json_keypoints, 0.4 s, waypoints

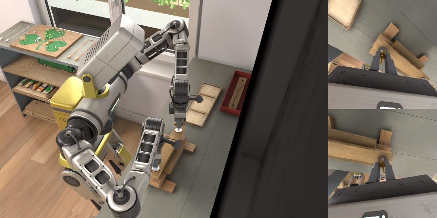R 303 -93 143, 0 0 -100, 27 -96 0, 15. L 340 135 143, 0 0 -100, 28 -96 0, 15. Base. Camera 532 -759 1115, -20 69 -69, 96 28 0
{"right": {"points": [302.6, -92.6, 262.8, 297.8, -76.1, 142.7, 307.4, -109.6, 142.8]}, "left": {"points": [340.9, 134.8, 262.6, 345.2, 118.2, 142.5, 335.4, 151.7, 142.6]}, "base": [0.0, 0.0, 0.000]}

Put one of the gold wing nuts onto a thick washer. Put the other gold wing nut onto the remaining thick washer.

{"right": {"points": [302.5, -92.8, 244.8, 300.0, -83.2, 124.8, 305.2, -102.5, 124.8]}, "left": {"points": [340.8, 134.8, 244.6, 343.0, 125.3, 124.6, 337.6, 144.6, 124.6]}, "base": [-0.6, -0.1, 0.000]}
